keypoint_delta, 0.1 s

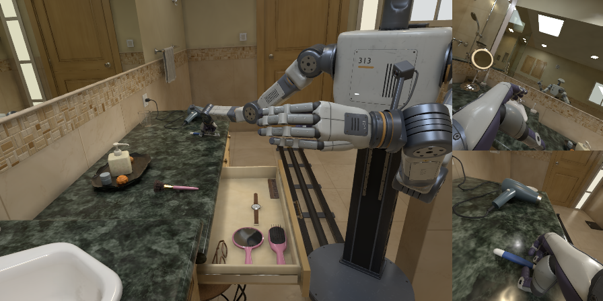R -168 569 1568, -40 90 14, 33 0 94, 14, tips 17 26 106, 17 68 108, 6 44 74, -10 40 66, -21 39 59. L 97 163 496, -73 26 63, 67 42 61, 96, tips 15 12 123, 21 -106 124, 4 -106 125, -13 -107 122, -28 -104 102. Base. Camera 713, -2 39 92, 100 5 0

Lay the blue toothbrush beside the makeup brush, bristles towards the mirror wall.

R500502500501499504499499495t500502500i500497500m499500500r500501500l500500500 L500500500 B500500500
